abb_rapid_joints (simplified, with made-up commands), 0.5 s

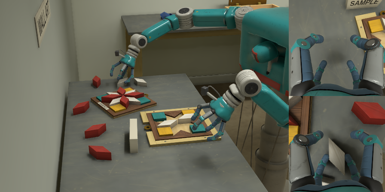R joints 67 65 -78 64 -80 37 -51, 652 -451 41, 56 15 -82, -37 -83 -41, 66, tips 0 -45 123, 45 0 123, 0 35 124, -35 0 123. L joints 39 29 3 97 -139 93 -52, 597 312 136, 58 -27 -77, 20 -87 46, 75, tips 0 45 123, 44 0 123, 0 -44 123, -44 0 123. Torso joints 438. Base. Camera 1152 1270 759, -31 -85 -42, -94 35 -2
T_ROB_R: MoveAbsJ [66.5,65.4,-78.5,64.0,-80.4,37.0,-51.1], v10, fine, tool0;
T_ROB_R: g_MoveTo 66.2;
T_ROB_R: Set_thumb [0.0,-45.1,123.4];
T_ROB_R: Set_index [44.9,0.0,123.3];
T_ROB_R: Set_middle [0.0,34.5,123.6];
T_ROB_R: Set_ring [-34.5,0.0,123.4];
T_ROB_L: MoveAbsJ [38.7,29.1,3.3,96.7,-139.2,93.2,-52.3], v10, fine, tool0;
T_ROB_L: g_MoveTo 75.5;
T_ROB_L: Set_thumb [0.0,44.8,123.4];
T_ROB_L: Set_index [44.1,0.0,122.9];
T_ROB_L: Set_middle [0.0,-44.1,122.9];
T_ROB_L: Set_ring [-44.1,0.0,122.9];
Set_torso [437.6];
Set_base [0.0,0.0,0.0];

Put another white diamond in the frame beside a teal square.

T_ROB_R: g_MoveTo 49.8;
T_ROB_R: Set_thumb [0.0,-44.9,123.4];
T_ROB_R: Set_index [45.2,0.0,123.3];
T_ROB_R: Set_middle [0.0,26.9,121.6];
T_ROB_R: Set_ring [-25.8,0.0,121.4];
T_ROB_L: g_MoveTo 76.2;
T_ROB_L: Set_thumb [0.0,44.7,123.4];
T_ROB_L: Set_index [44.4,0.0,122.9];
T_ROB_L: Set_middle [0.0,-44.4,122.9];
T_ROB_L: Set_ring [-44.4,0.0,122.9];
Set_base [0.1,0.0,0.0];
